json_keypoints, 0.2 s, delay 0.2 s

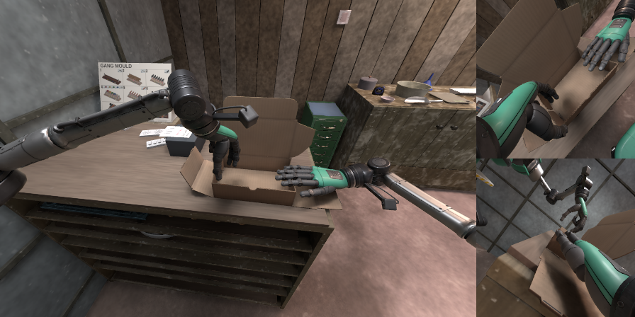R 494 -134 -4, -7 62 -79, -11 78 62, 30, tips 55 104 74, 27 145 94, 4 153 102, -18 146 96, -39 123 85. L 476 78 118, -17 2 -99, -94 31 16, 58, tips 15 -11 124, 23 -84 125, 6 -83 125, -10 -40 66, -21 -39 60. Base. Head 6 32. Camera 142 10 423, 77 8 -63, 10 -100 -1
{"right": {"points": [501.8, -208.0, 90.4, 496.5, -153.8, -19.4, 491.2, -114.5, 11.8], "thumb": [55.1, 103.8, 74.3], "index": [27.0, 145.1, 94.4], "middle": [4.3, 153.3, 102.0], "ring": [-18.3, 146.4, 96.0], "little": [-39.2, 123.3, 84.6]}, "left": {"points": [495.4, 75.6, 236.6, 439.1, 90.3, 124.6, 512.0, 65.9, 111.9], "thumb": [15.1, -10.6, 124.2], "index": [23.5, -83.5, 125.4], "middle": [6.2, -83.5, 125.1], "ring": [-9.5, -40.3, 65.8], "little": [-20.9, -39.1, 59.5]}, "base": [0.0, 0.0, 0.000], "head": [0.099, 0.552]}

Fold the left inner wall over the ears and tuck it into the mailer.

{"right": {"points": [506.8, -206.1, 73.7, 496.0, -150.8, -33.7, 493.8, -122.2, -12.9], "thumb": [55.3, 103.8, 73.9], "index": [28.2, 136.1, 105.4], "middle": [4.3, 153.4, 101.8], "ring": [-18.2, 146.7, 96.0], "little": [-45.7, 108.8, 97.1]}, "left": {"points": [482.3, 116.2, 251.2, 448.6, 135.3, 131.0, 513.8, 92.1, 131.3], "thumb": [15.1, -10.7, 124.2], "index": [23.9, -84.0, 125.5], "middle": [6.2, -83.8, 125.1], "ring": [-9.6, -40.2, 65.5], "little": [-20.7, -39.2, 59.3]}, "base": [0.0, -0.1, 0.000], "head": [0.097, 0.552]}
